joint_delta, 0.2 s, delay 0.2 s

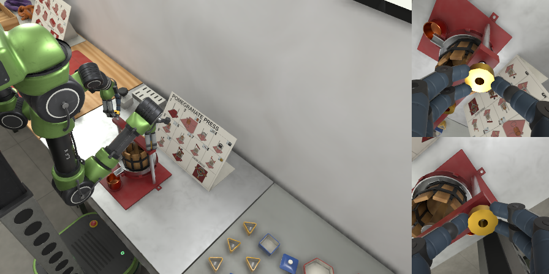R joints 5 -12 131 31 -100 129, 379 -200 296, -7 -6 -100, -55 -83 9, 22, tips 0 -20 144, 12 19 146, -12 21 146. L joints -37 -6 128 -28 -96 -121, 392 23 313, 1 -19 -98, 89 45 -7, 22, tips 0 20 144, 12 -20 146, -12 -17 146. Torso joints 825. Base. Camera -143 -861 1291, 53 39 -75, 65 -76 6

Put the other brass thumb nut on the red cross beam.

R499498497499505498485t500526488i500477490m500473487 L494507495491492497486t500474488i500529486m500522490 B500500500
